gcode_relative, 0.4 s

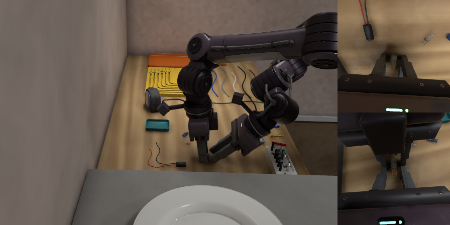R 546 51 866, 70 -8 -71, -11 -99 0, 31. L 576 47 864, -17 2 -99, -12 -99 0, 34. Camera 682 918 1450, -1 -88 -47, -100 0 3

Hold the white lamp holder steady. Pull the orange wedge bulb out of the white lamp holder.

T1 G91 G1 X0.0 Y0.0 Z0.0 A0.0 B0.0 C0.0 S25.6
T2 G91 G1 X0.3 Y0.3 Z0.0 A0.0 B0.0 C0.0 S30.4
